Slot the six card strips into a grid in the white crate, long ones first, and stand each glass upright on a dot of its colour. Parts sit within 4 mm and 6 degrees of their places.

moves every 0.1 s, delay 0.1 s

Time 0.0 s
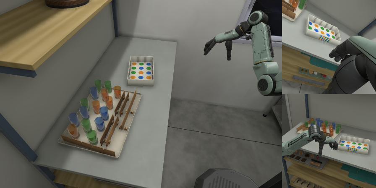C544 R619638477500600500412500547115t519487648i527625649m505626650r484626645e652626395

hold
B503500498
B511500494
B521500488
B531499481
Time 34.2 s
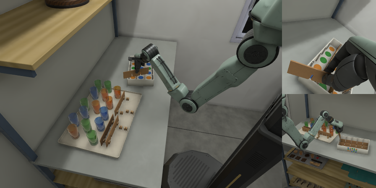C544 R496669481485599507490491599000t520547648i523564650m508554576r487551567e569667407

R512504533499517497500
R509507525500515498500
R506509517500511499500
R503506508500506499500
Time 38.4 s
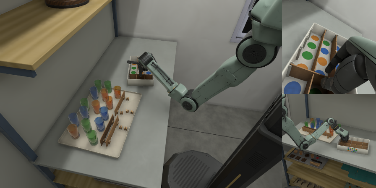C544 R503686496487598513518489598005t519540649i521573650m508553585r487549576e571667408

R486487473501482498500
R485491471500482498500m499500502r500500501
R484494470500482498500m499500502
R484496470500482499500
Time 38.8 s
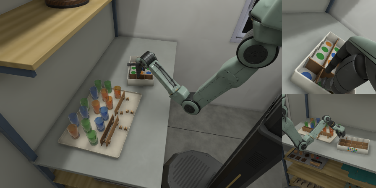C544 R497680484488599511491488599005t519540649i521573650m508553588r487549579e573669405

R484498470500482499500
R484498470500482498500
R484498470500482498500
R484499470500482499500m500500501
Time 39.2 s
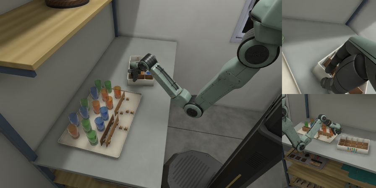C544 R489679470488599509464488592005t519540649i521573650m507553589r487549580e575670401

R484499470500482499500
R484500470500483498500
R484500470500483498500
R484500469500482499500
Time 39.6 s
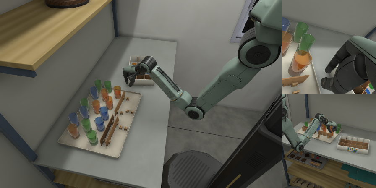C544 R482679456489599506440488579005t519540649i521573650m508553590r487549580e575671398

R484500470500482499500
R484501470500482498500
R484502470500482498500
R485504470500482499500
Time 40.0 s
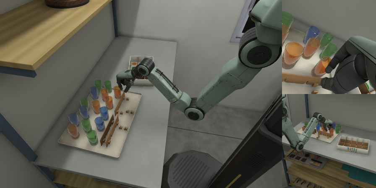C544 R475679443491599504420490559005t519540649i521573650m508553590r487549580e574671396

R488507477500485499500
R491510484499489499500
R495507492499493500500
R499502498
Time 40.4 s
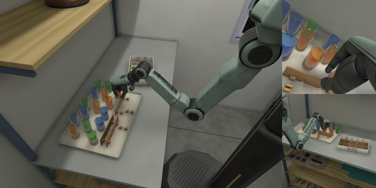C544 R470682433492600502409492541005t519540649i521573650m508553590r487549580e573671395

hold
hold
R500508500
R500517500500501499500
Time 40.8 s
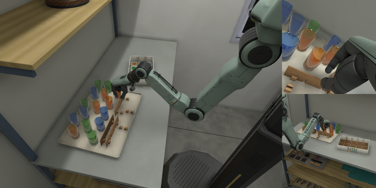C544 R470683433491600502409491540004t519540649i521573650m508553590r487549580e573671395

R500519499
R500516499500500500500t500502500i500499500
R500512500t500505500i501496500
R500507501
